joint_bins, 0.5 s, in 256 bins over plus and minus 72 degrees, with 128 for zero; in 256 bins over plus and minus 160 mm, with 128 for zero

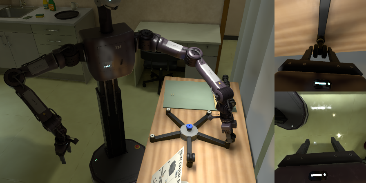R joints 68 79 -119 108 -42 -18 -128, 286 -381 2, 0 0 -100, 86 -50 0, 75. L joints 70 49 -92 48 -55 -10 130, 605 514 83, 23 21 -95, -67 74 0, 52. Torso joints 828. Base. Camera 1352 -314 1127, -77 28 -58, 37 93 -4

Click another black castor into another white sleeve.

128 128 128 128 128 128 128 174 138 139 127 142 117 127 134 120 127 128 128 128
